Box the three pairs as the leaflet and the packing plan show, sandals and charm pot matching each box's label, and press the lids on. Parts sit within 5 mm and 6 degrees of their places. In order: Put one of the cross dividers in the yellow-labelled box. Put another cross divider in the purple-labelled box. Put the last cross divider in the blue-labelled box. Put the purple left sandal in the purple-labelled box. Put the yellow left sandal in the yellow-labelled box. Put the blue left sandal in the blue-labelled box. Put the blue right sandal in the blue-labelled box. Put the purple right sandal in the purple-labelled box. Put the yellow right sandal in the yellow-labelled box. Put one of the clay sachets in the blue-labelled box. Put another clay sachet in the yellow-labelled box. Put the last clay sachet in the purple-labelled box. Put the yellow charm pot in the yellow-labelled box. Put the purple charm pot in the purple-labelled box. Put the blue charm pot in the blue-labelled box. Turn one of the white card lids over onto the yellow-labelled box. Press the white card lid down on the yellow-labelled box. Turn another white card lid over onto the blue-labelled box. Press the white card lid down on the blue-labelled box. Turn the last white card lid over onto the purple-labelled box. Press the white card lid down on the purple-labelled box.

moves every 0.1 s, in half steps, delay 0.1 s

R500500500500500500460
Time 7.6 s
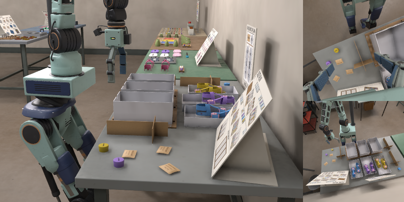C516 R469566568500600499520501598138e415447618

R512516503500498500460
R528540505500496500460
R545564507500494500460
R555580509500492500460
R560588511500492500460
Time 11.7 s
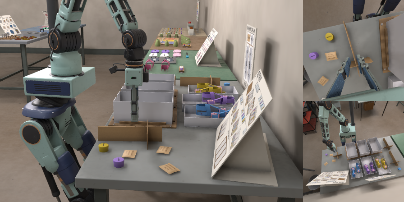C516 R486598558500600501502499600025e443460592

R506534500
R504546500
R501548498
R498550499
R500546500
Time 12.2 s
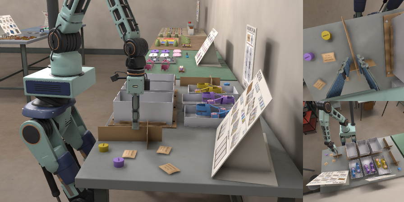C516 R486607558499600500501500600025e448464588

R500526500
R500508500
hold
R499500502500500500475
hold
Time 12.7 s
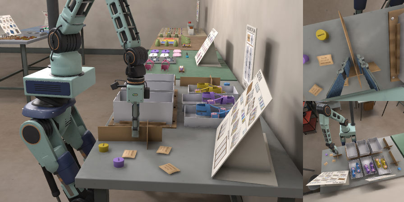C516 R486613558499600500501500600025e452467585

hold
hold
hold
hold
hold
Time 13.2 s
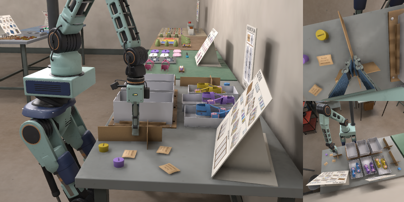C516 R486613558499600500501500600001e452467585

hold
R500462500
R502424501
R501402507
R503398519
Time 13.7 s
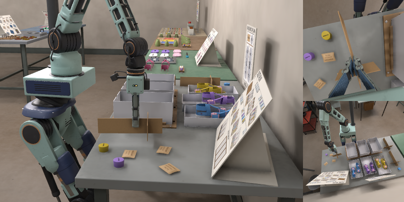C516 R486603558500600499501501600001e447463589

R511408554504502500500
R517428591508504501500
R521454612509506504500
R523470624509506504500
R524484626508504501500
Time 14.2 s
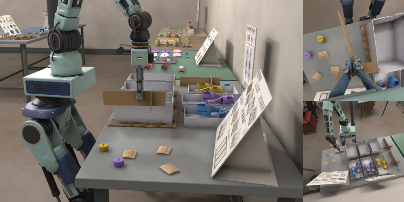C516 R491583579499600504504496600001e435453605

R523492626507502503500
R523498624507502503500
R523502619507504503500
R520502605507504503500
R516500578507502505500
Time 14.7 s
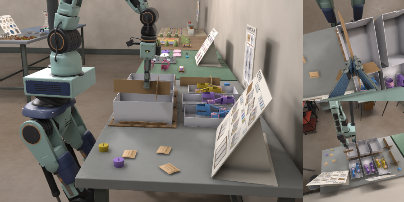C516 R498581615496599509508491599001e436452615

R508500540
R504500512
R500500500
hold
hold
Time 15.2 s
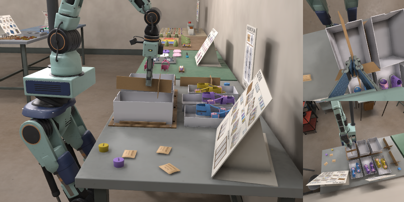C516 R499581620495599512508489599001e438452615

R500500500
R500512500500502500500
R500534500503502499500
R502538496503502499500
R507522494
R505516498491500496500
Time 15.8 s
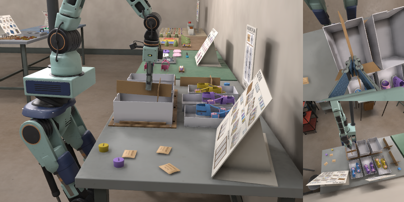C516 R499587620495599513510488599001e442454613

R498528506477500493500
R496542509477500493500
R498548506489500495500
R500556500
R498560499
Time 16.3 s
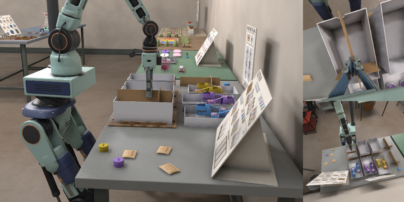C516 R499596621499600500510500600001e447455618

R497560501
R499556502
R500538500498498499500
R500516500
hold
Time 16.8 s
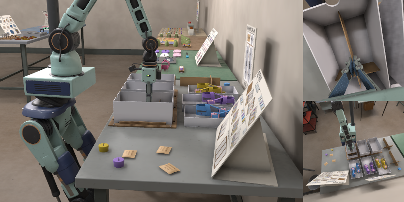C516 R499611621499600500509500600001e460462617

hold
hold
R500500500500500500510
hold
hold
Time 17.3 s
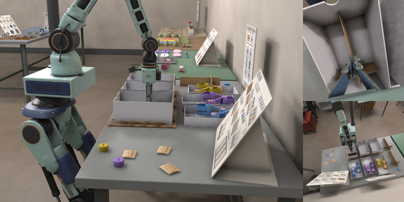C516 R499611621500600500509500600010e460463618

hold
hold
hold
R500464500
R500428500
R500408500
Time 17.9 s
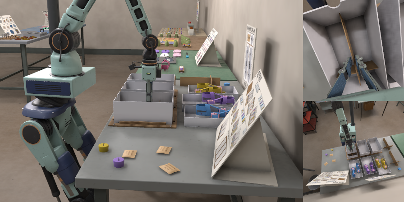C516 R499603621500600500509500600016e453458618

R508408507501502503500
R537430537
R568462566500504500509
R587486585500504500500
R587496589500504500500
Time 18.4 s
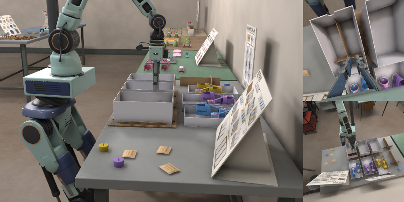C516 R509588631500600500511500599019e447455621

R591500591500504500500e569540526
R591502591500504500500
R590504588501504498500
R587506589502506496500
R587514589
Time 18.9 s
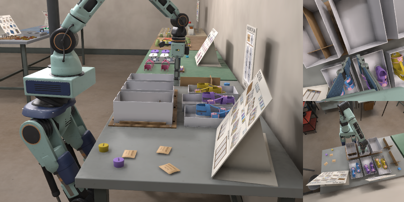C516 R534588655499600499515501599025e465467630

R588522587501504498500
R590530588501504498500
R587534585501504498500
R571532570
R557528556502502496500
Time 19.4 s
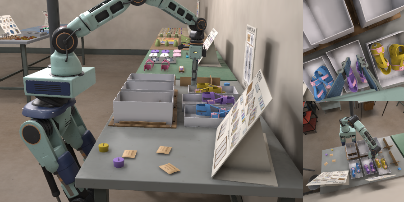C516 R557595679498600499519501598025e483490644

R533514531
R513504510
hold
hold
hold
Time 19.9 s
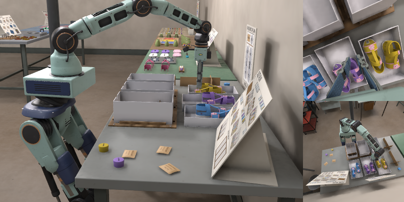C516 R563598684500600500520500598025e488502650

B500502501
B500506501
B501511502
B501515504
B501519505
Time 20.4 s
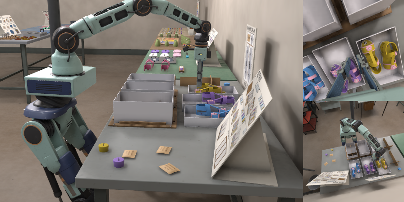C516 R564598688500600500520500598025e488501652

B501523505
B501526506
B501529507
B501532507
B501534508
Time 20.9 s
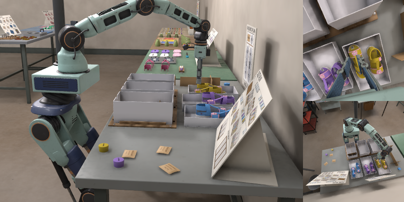C516 R566598708500600500517500599025e491501671

B501535509
B502536509
B502537508
B502538509
B501536509
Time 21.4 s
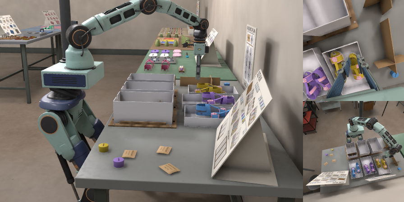C516 R568598731500600500514500599025e494501689

B501536509
B501534508
B501532507
B501530507
B501526506
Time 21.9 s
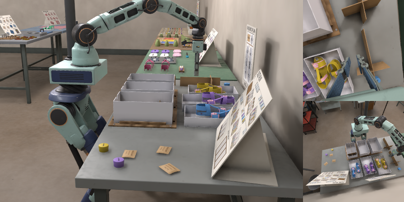C516 R568598754500600500511500599025e496501711

B501523505
B501520505
B501516504
B501512503
B500507502
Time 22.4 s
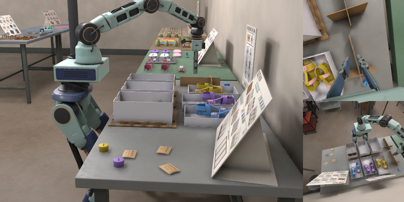C516 R568598768500600500509500600025e497501725

hold
hold
hold
hold
hold
R499514497
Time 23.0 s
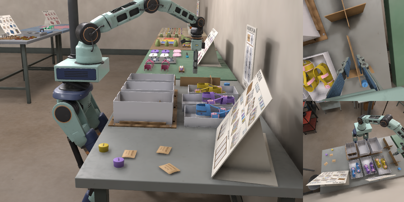C516 R568598770500600500509500600025e497501727

R500528494500502500500
R500542494
R499548497
R498550499
R499544502
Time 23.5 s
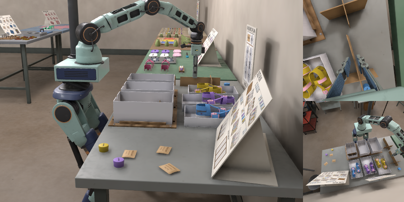C516 R568606769500600500510500600025e498504727

R500528500
hold
R500500500
R500500500500500500475
hold
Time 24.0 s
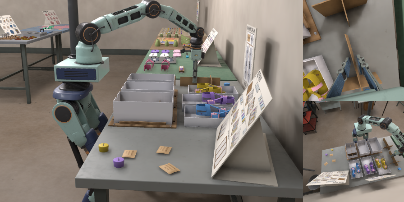C516 R568613769500600500510500600025e499508727

hold
hold
hold
hold
hold
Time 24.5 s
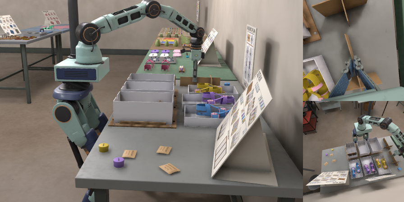C516 R568613769500600500510500600001e499508727

hold
R500464500
R500428500
R494402498
R486402492
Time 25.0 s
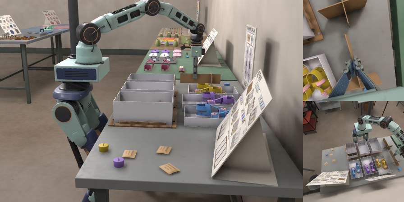C516 R568605769500600500510500600001e498503727

R457412472503498503500
R424434448505498504500
R408452435507498505500
R401464434507498505500
R400476433506500507500
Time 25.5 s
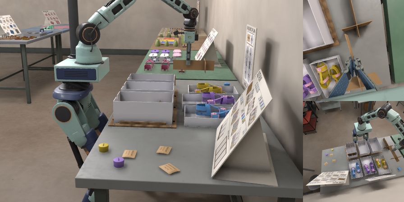C516 R551583758499600504508496600001e481473712

R400484433504500506500
R398490433505500504500
R394494431505500504500
R397498430
R399500431501500503500
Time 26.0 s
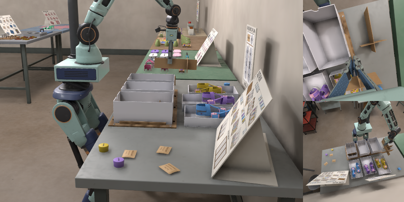C516 R522580739497599510508491599001e460456700

R397500430501500503500
R403500435503500503500
R419502445503502503500
R439500460
R466500478
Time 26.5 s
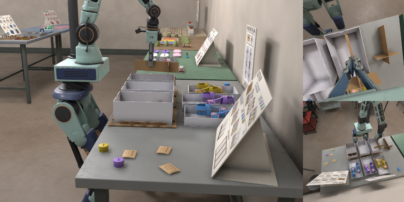C516 R499580723496599512509488599001e442449695

R490500494
hold
hold
R496506500503502499500
R493514501
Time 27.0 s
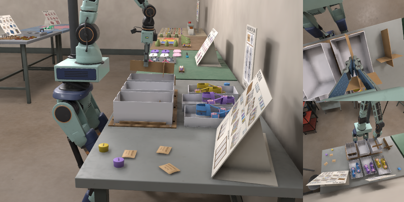C516 R494580721495599512509489599001e438448694

R495526502
R499534502
R505526498
R507512494498500499500
R500522500484500496500
